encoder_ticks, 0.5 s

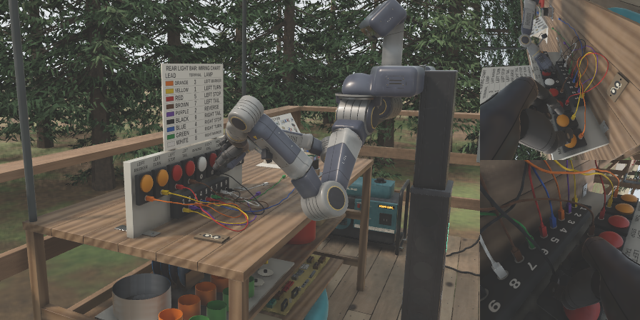R joints 15 51 -52 69 42 -52 -83, 684 -40 134, 79 -15 -59, 0 97 -26, 1, tips 16 36 124, 16 58 125, 7 45 63, -10 43 56, -22 42 51. L joints 83 53 -30 91 95 -110 -108, 401 441 286, 71 0 -71, 1 100 0, 13, tips 15 -27 124, 15 -67 126, 6 -44 74, -10 -41 66, -21 -39 59. Torso joints 646. Base. Camera -224 1534 556, 45 -87 -20, -89 -46 0
2222,2628,1461,2829,2521,1461,1109,1,16,36,124,16,58,125,7,45,63,-10,43,56,-22,42,51,2990,2650,1709,3087,3133,791,819,13,15,-27,124,15,-67,126,6,-44,74,-10,-41,66,-21,-39,59,646,0,0,2048

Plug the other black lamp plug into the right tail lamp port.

2220,2632,1463,2819,2526,1465,1102,0,18,61,113,21,33,113,7,45,63,-11,43,55,-22,42,51,2989,2650,1708,3087,3133,791,819,13,15,-27,124,15,-67,126,6,-44,74,-10,-41,65,-21,-38,59,646,0,0,2048
